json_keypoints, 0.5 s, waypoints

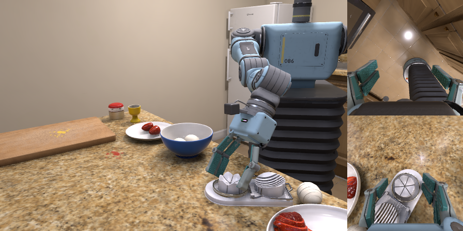R 669 -256 957, 46 -40 -79, -77 -63 -13, 82. L 552 212 963, 0 0 -100, 0 -100 0, 120. Camera 1205 -260 1260, -93 -19 -30, -19 98 -3
{"right": {"points": [613.5, -208.5, 1052.7, 707.8, -223.9, 964.1, 629.7, -287.8, 950.6]}, "left": {"points": [552.1, 211.7, 1082.6, 552.1, 141.8, 962.6, 552.1, 281.8, 962.6]}}

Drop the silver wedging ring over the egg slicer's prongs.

{"right": {"points": [613.3, -208.2, 1080.0, 710.3, -220.4, 991.3, 626.3, -290.2, 977.4]}, "left": {"points": [551.8, 211.8, 1082.8, 551.8, 141.8, 962.8, 551.8, 281.8, 962.8]}}
